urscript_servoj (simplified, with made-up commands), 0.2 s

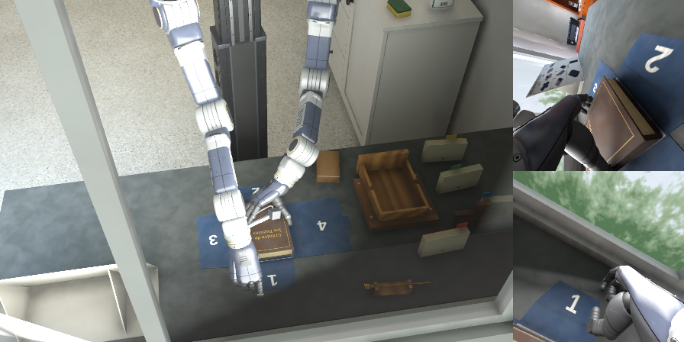R joints -10 41 23 45 -5 -53 3, 660 -166 33, -7 21 -97, 98 -15 -11, 18, tips 17 24 107, 17 70 108, 6 43 75, -10 40 66, -21 39 60. L joints -33 17 7 70 35 -49 -99, 494 -99 30, 55 -12 -82, 15 99 -4, 96, tips 15 21 118, 22 -116 118, 5 -115 121, -12 -109 120, -28 -106 101. Torso joints 654. Base. Camera 1387 -357 1285, -65 17 -74, 28 96 -3
right: servoj([-0.1742, 0.7169, 0.3963, 0.7908, -0.0863, -0.9194, 0.0563])
right: rq_move(207)
right: set_thumb([0.017, 0.024, 0.107])
right: set_index([0.017, 0.070, 0.108])
right: set_middle([0.006, 0.043, 0.075])
right: set_ring([-0.010, 0.040, 0.066])
right: set_little([-0.021, 0.039, 0.060])
left: servoj([-0.5779, 0.2970, 0.1227, 1.2243, 0.6178, -0.8553, -1.7204])
left: rq_move(0)
left: set_thumb([0.015, 0.021, 0.118])
left: set_index([0.022, -0.116, 0.118])
left: set_middle([0.005, -0.115, 0.121])
left: set_ring([-0.012, -0.109, 0.120])
left: set_little([-0.028, -0.106, 0.101])
set_torso([0.654])
set_base([0.000, 0.000, 0.0000])

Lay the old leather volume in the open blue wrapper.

right: servoj([-0.1722, 0.7152, 0.3962, 0.7800, -0.0850, -0.9075, 0.0549])
right: rq_move(208)
right: set_ring([-0.010, 0.040, 0.067])
left: servoj([-0.5681, 0.3065, 0.1253, 1.1990, 0.6493, -0.8618, -1.7489])
left: set_thumb([0.013, -0.004, 0.124])
left: set_index([0.021, -0.091, 0.125])
left: set_middle([0.004, -0.097, 0.124])
